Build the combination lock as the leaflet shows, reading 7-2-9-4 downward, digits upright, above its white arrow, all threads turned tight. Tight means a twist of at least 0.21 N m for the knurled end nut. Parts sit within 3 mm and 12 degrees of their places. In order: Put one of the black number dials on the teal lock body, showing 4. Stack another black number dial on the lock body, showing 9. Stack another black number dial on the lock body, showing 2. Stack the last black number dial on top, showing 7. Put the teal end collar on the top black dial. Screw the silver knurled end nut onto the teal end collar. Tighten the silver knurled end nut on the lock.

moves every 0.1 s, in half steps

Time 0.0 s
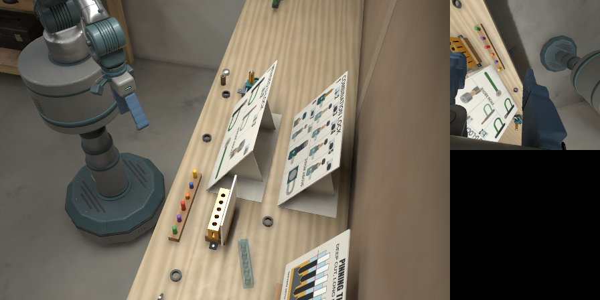C551 R428720461500600500438500579090e380614533

R498498501
R503504507500502500500
R509514514500504500495
R519528525500506500500
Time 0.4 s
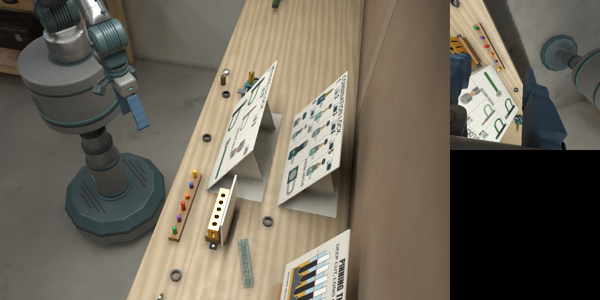C551 R429722463499600500440500580085e381615533

R529544535502508500495
R537558544502512500500
R546568552502514500495
R549570556502516500500
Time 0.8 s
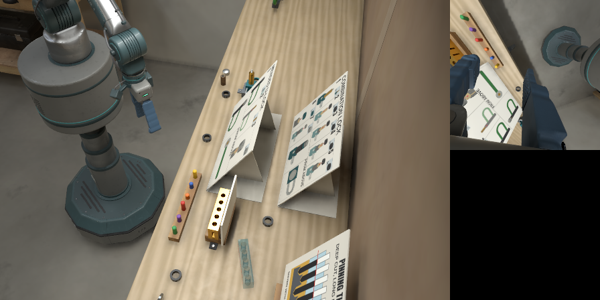C551 R438735472498600501447498585075e387617533

R548574558502516500496
R548574558502514500500
R548574558504514501495
R549572556504516499500
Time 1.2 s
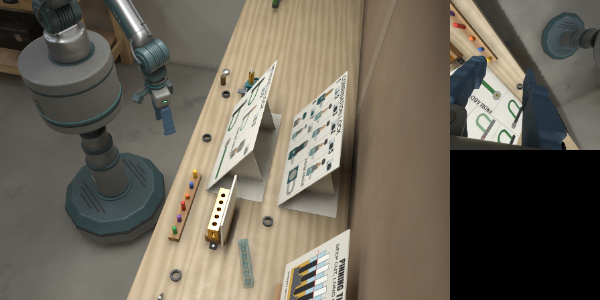C551 R449751485497600504457495590066e397622531

R549574556502516499495
R549574556502516499500
R548574558502516499495
R549574556502516499500
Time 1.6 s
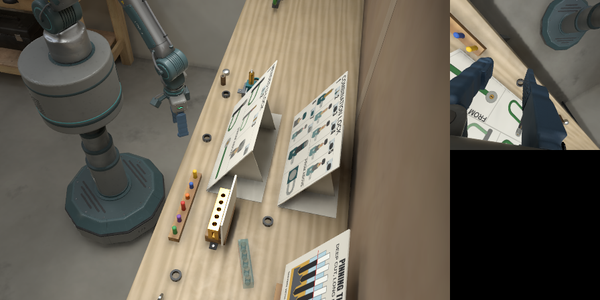C551 R460768497497600505469494595056e409630531

R549574556502514499496
R549572556504514499500
R549570556504514499496
R542566551502514499500
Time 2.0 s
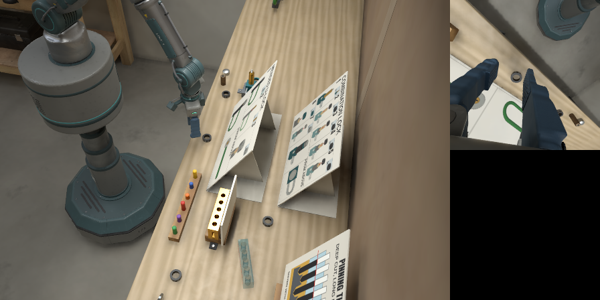C551 R471784508497600508479492597048e422641532

R538556542500512498500
R528540531502510499500
R517526522
R507512512500504498500
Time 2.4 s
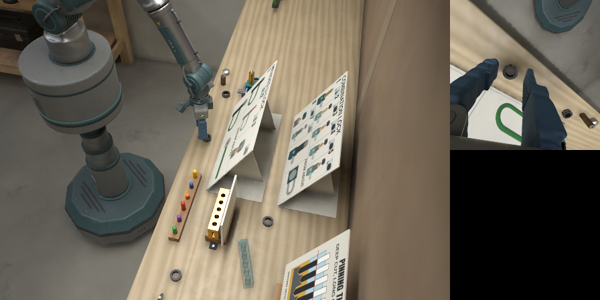C551 R476793515498600509485491598048e430648534

R501502504
R498498501500500498500
hold
hold
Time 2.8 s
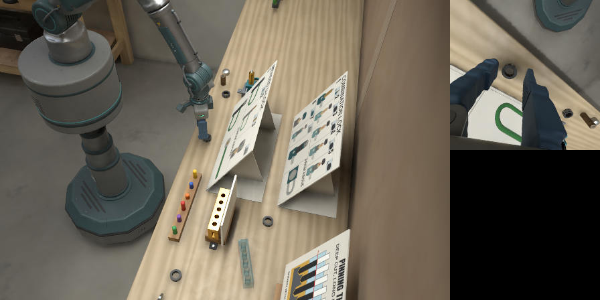C551 R476793515498600509485491599048e430649534

hold
hold
hold
R496494499
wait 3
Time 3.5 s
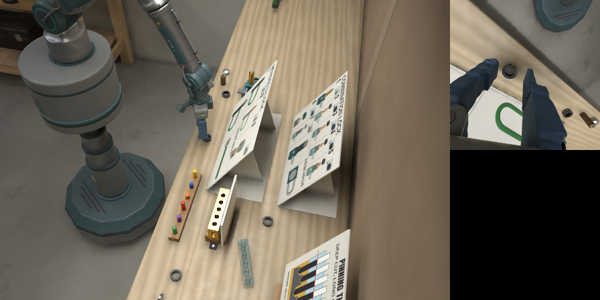C551 R476792515499600509485491598048e430648534

R500500500500508500500
R506502499500518500500
R513508497500528500500
R517510496500538500500
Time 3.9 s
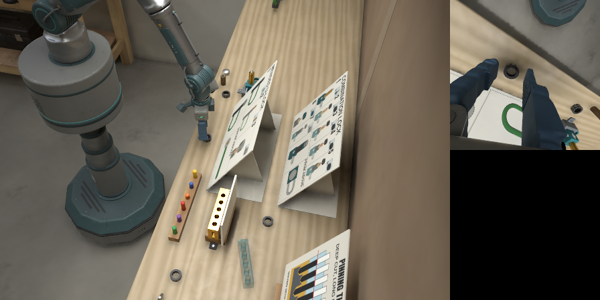C551 R478794514499600509500491600048e431650533

R520514494500546498500
R522516495500548498500
R515524495500536500500
R509528498500522500500
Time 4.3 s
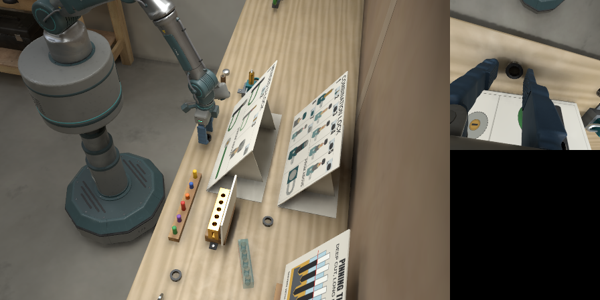C551 R483799513502600509530491595048e433654532

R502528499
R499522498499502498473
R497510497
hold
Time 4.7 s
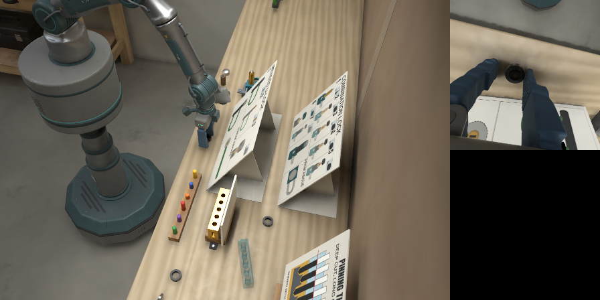C551 R483803513503600508532492594044e435658532

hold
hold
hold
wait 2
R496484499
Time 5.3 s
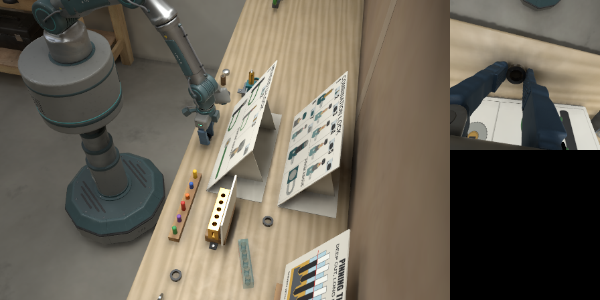C551 R483803513503600508532491594032e435658531

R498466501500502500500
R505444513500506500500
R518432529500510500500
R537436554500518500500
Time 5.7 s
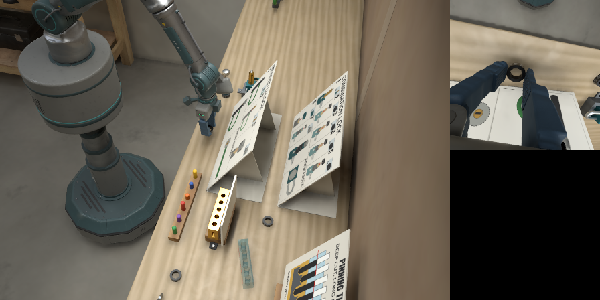C551 R486791517504600508537491592033e432651535

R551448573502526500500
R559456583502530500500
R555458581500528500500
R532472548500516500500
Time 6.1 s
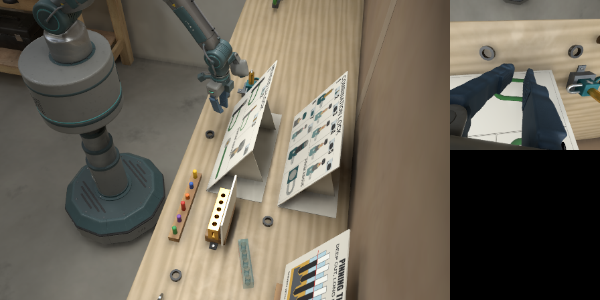C551 R498783533505600507555492583021e434647547

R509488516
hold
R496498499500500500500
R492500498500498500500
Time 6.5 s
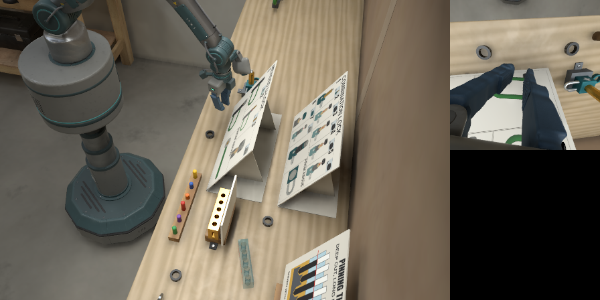C551 R498782534504600507556492583021e434647548

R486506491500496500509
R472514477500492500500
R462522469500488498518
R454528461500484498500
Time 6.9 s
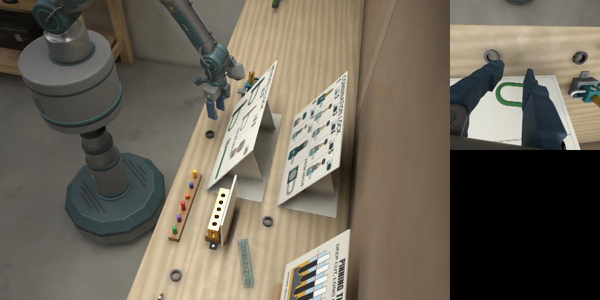C551 R492787528504600508550491586039e433647545

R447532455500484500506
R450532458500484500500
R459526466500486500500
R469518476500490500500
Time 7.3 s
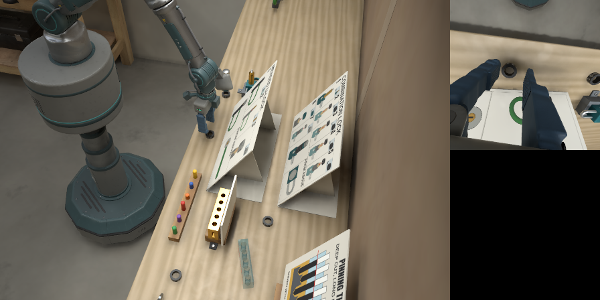C551 R483793520503600508540491591045e432649538

R477510484500494500500
R488504491
R495500497500500500503
hold
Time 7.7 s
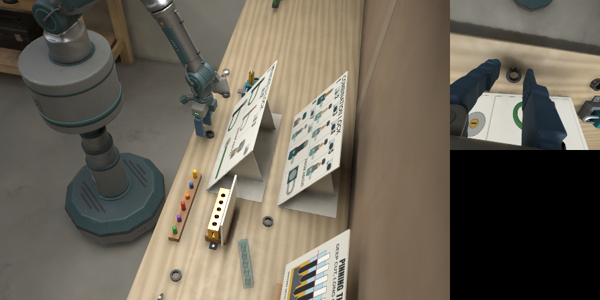C551 R481795519503600509538491592045e432650536

hold
hold
hold
hold
R509502498498498500500
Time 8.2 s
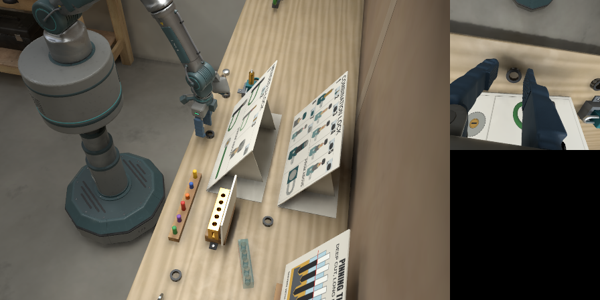C551 R481795518503600509538491592048e432650536

R520512494
R522524493
R515532495500498500500
R507530496
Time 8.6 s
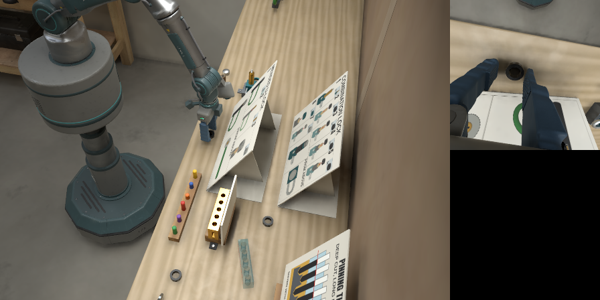C551 R486801517503600508537491593048e435656535

R500522498
R496510499
R496502499
hold
R498498500500500498473
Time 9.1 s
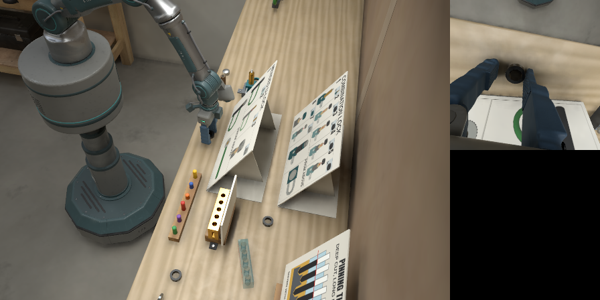C551 R486803517503600508537492593048e436658534

hold
hold
hold
hold
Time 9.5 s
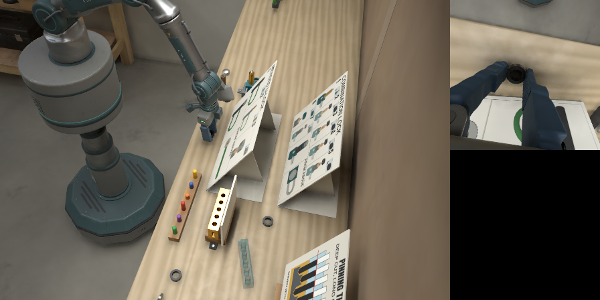C551 R486803517504600508537491593032e436658534

hold
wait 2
R498484501
R500468502500502500500
R504448511500504500500
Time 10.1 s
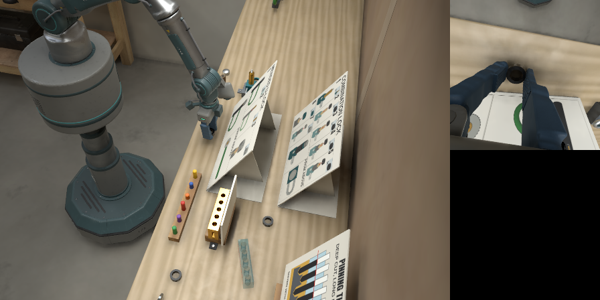C551 R486799517504600508537491592032e435656535

R513436524500508502500
R530436548500516502500
R548446569500524500500
R556452579500528500500
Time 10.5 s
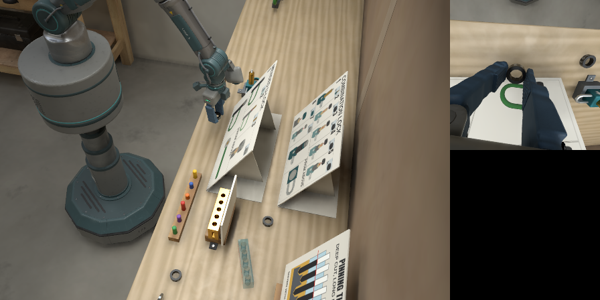C551 R494787528504600507550492586032e434649543

R555454581502530500500
R556452579502530499500
R556452579502528499500
R555452581500528498500
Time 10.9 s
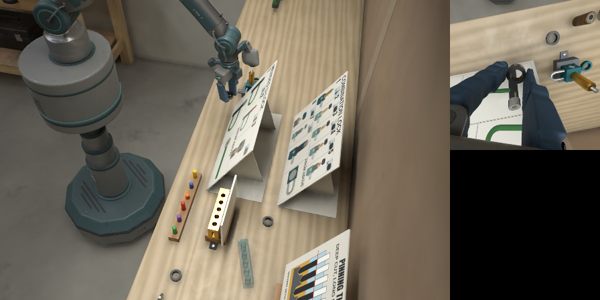C551 R507777545506600506567492574032e435646554

R555454581500530500500
R555454581500530500500
R555454581502528499500
R556454579502528499500
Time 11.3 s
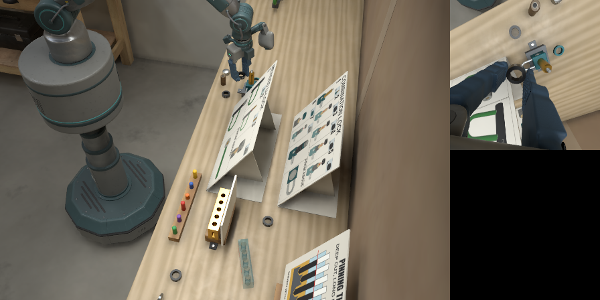C551 R519768562507600505582492557032e437647564

R552458576500528498500
R541482563500522500500
R528506546500516498500
R515522522
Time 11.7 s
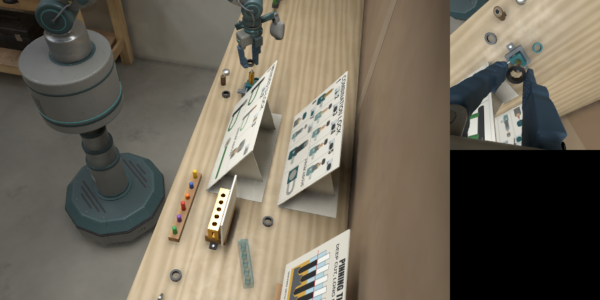C551 R528767574507600504589492544032e441651572

R504520507500504498500
R496512499
hold
hold
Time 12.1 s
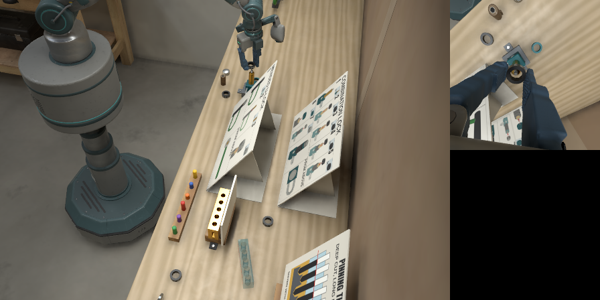C551 R528769574508600504590491543032e442653572

hold
R501506494500502500500
R503516488500506500500
R502522490
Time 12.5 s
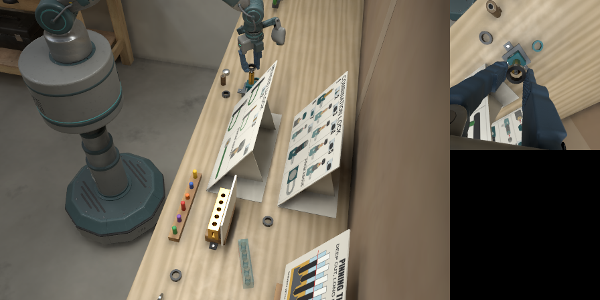C551 R529772572507600504591492541032e443655572

R499522496500502498500
R498516500
R496512499
R498510500
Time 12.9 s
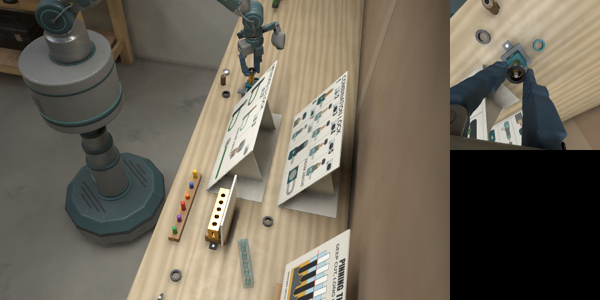C551 R529776572508600504591491541032e444657571

R498512500
R496520501
R496526501
R498530501
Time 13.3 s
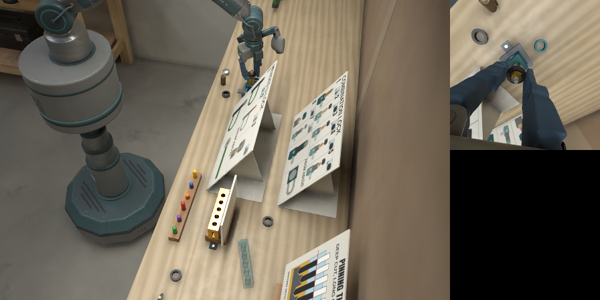C551 R529781572508600504591491541032e445660571

R498530501
R498530500
R498528500
R496522501
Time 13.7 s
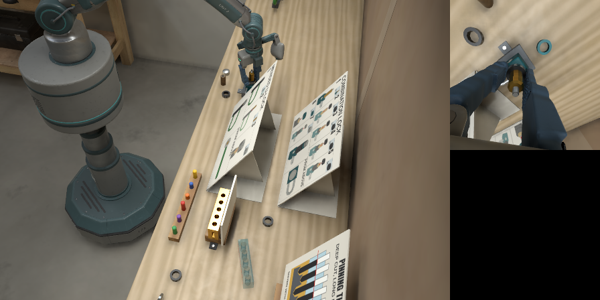C551 R529788572508600504591491541032e448665571

R496514501
hold
R498500500
hold
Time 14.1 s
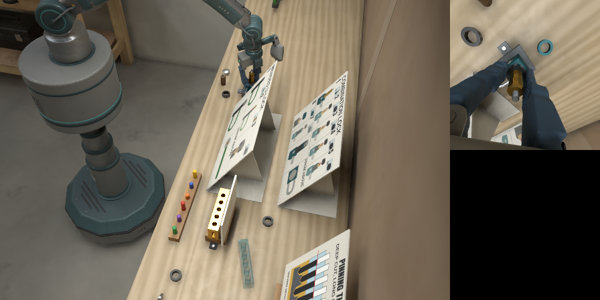C551 R529789572508600504591491541032e448666571

hold
R498500500500502500515
hold
hold
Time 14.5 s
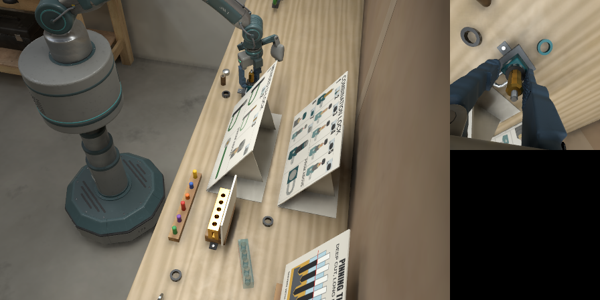C551 R529789572508600503591491540047e448666571

hold
R498496501
R500488502
R501470502
R500450502
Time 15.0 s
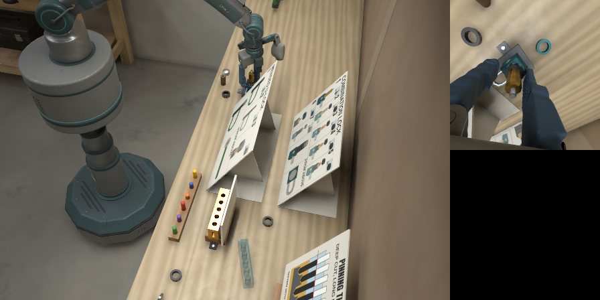C551 R530787572508600504591491540047e448665571

R496428501500498500500
R494410501
R480414497500486500500
R456438496500464500500
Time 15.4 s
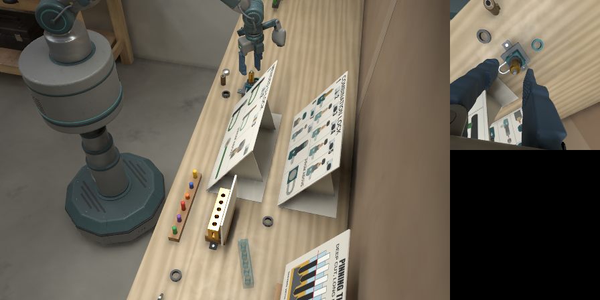C551 R528771572508600504589491544047e442654571

R435460495500448500500
R429470496500442500500
R431474496500442502500
R431478496501442502500
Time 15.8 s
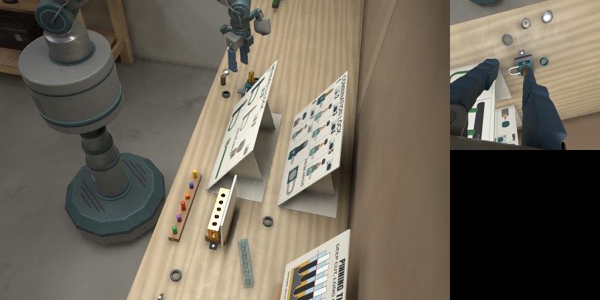C551 R515764571506600506565491576047e434642570

R433484495501442502500
R436492493500442500500
R441506497500444502500
R449520497500444502500
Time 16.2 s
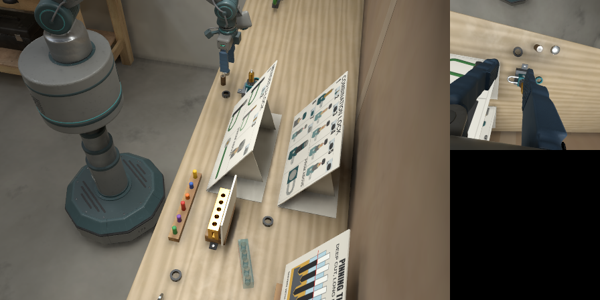C551 R502763570503600509528491596047e428635569

R456538496500442502500
R462556497500442500500
R467572499500444500500
R476586498500446500500
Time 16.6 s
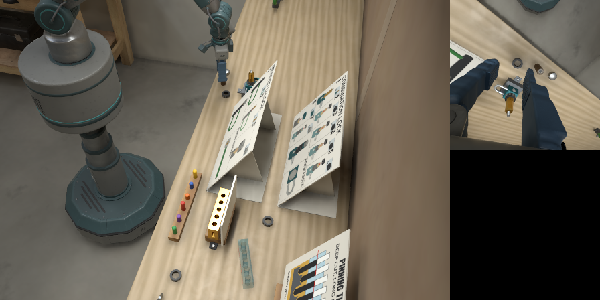C551 R494775570499600509486491599047e431639568

R484588498500452500500
R490580500500462500500
R494560501500474500500
R496540501500482500500
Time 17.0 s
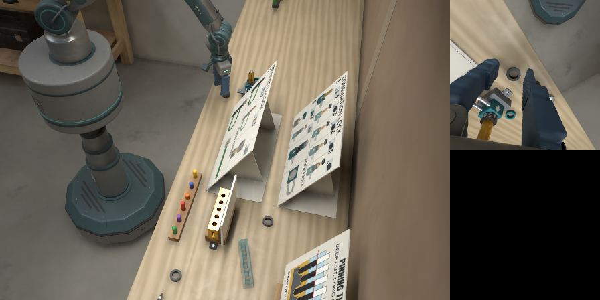C551 R492792569495600508458490590047e439650568

R498520500499490498500
R498506500
hold
hold
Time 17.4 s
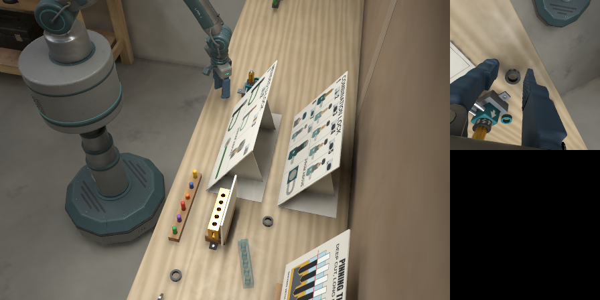C551 R492795569496600508454491588047e441652568

R510502509
R522510513500498500500
R523522516
R518530510
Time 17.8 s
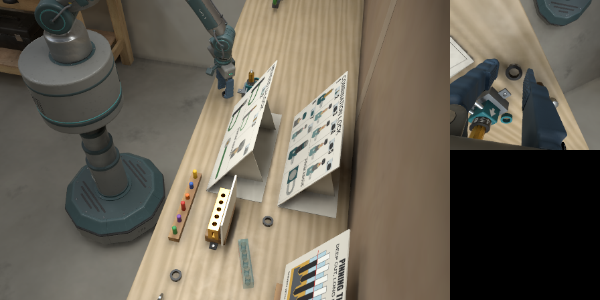C551 R496798572495600508453491588047e443655569

R509530504
R502522499
R499510498
hold
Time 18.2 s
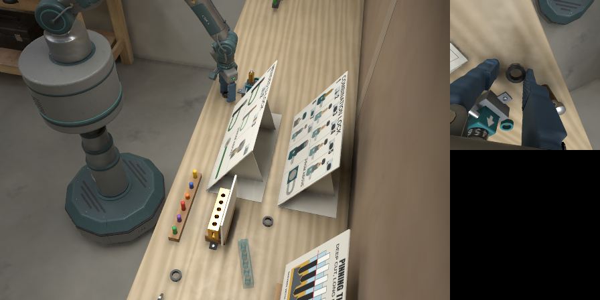C551 R498803572496600507453491588047e445660569

hold
R496500501502500500474
hold
hold
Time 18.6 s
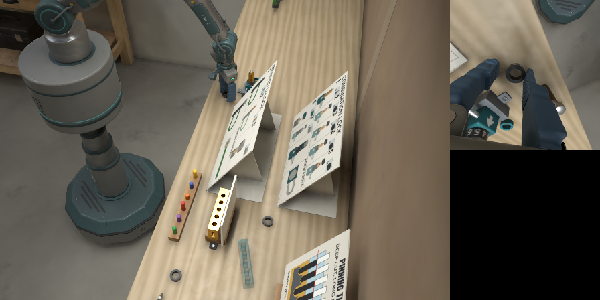C551 R498803572496600508453491588047e445660569

hold
hold
hold
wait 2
R498484500500502500500
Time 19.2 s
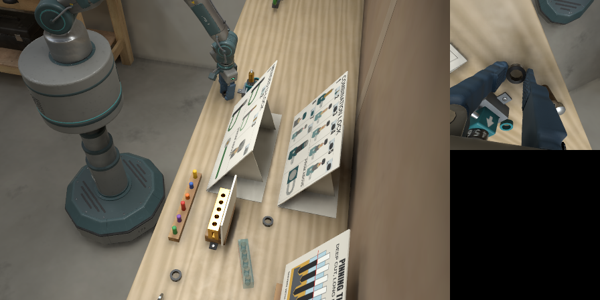C551 R498803572495600508453491588032e445660569

R498464500500504500500
R500436500500508500500
R502414500500510500500
R508398502500514500500
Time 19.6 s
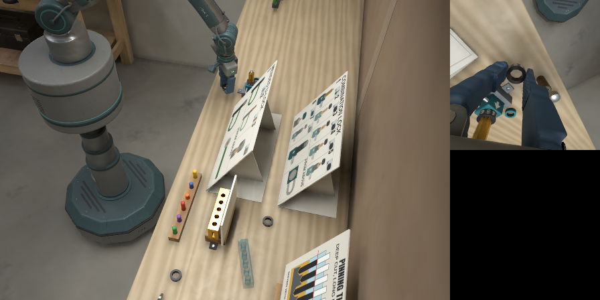C551 R498792572496600508458491590032e441652569

R516392504500518500500
R536394504500520500500
R554404506500524500500
R578428510500528502500
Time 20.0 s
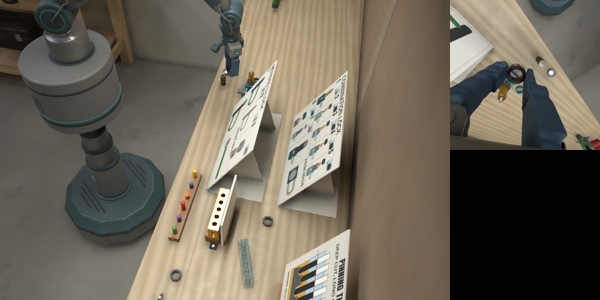C551 R506770573498600509472491595032e435643570

R594456511500528500500
R586492510500524500500
R564516507500518498500
R534526506
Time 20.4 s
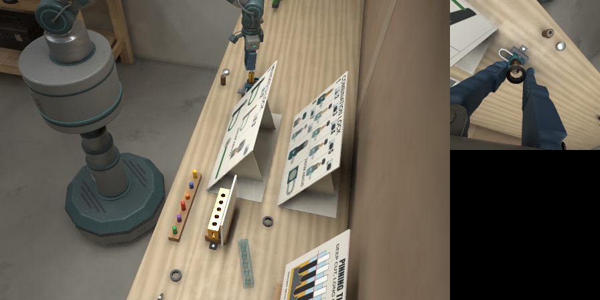C551 R523767574498600509489491599032e442653571

R510524502
R496516501
hold
hold
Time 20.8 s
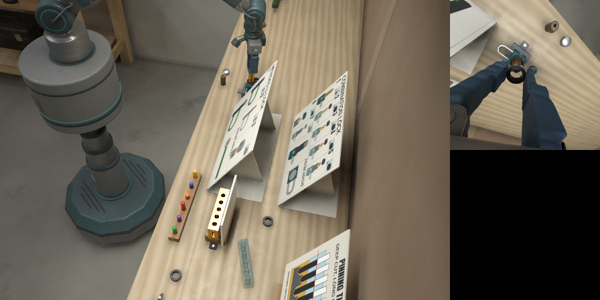C551 R525771575499600509490491599032e443656571

R498496500500502500500
hold
hold
R496508501498498500500
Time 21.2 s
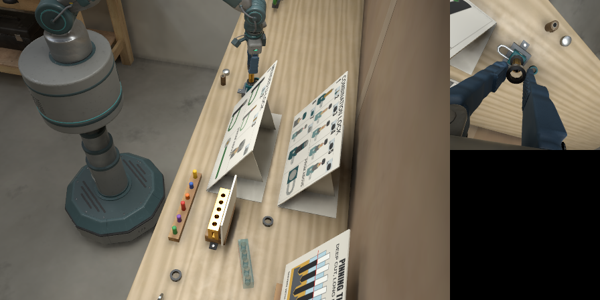C551 R525771575499600509491491599032e443656571

R496520501498496500500
R496524501500496500500
R496518499
R496512499
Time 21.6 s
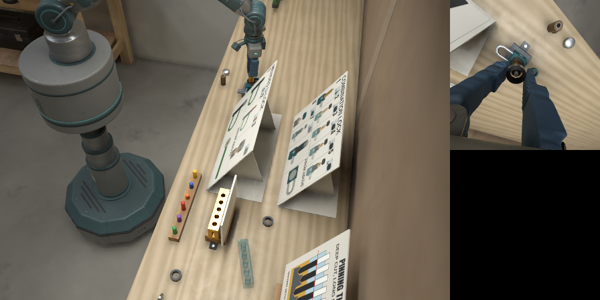C551 R525775575499600509489491599032e445659571

R498512500
R496520501
R496530499
R496534499
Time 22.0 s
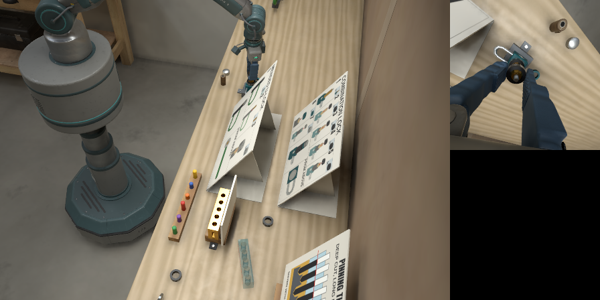C551 R525780575499600509489491599032e446661571

R498532500
R496524499
R496516501
R496506499
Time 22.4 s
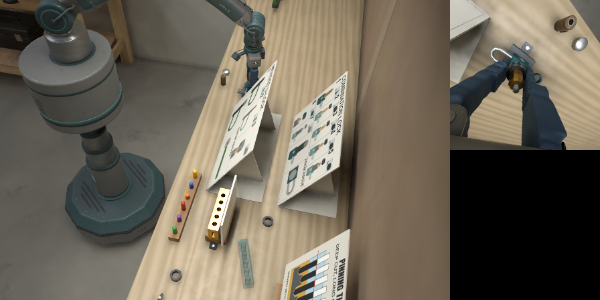C551 R525786575499600509489491599032e448665571

hold
R496500499
hold
R496500499500500500515
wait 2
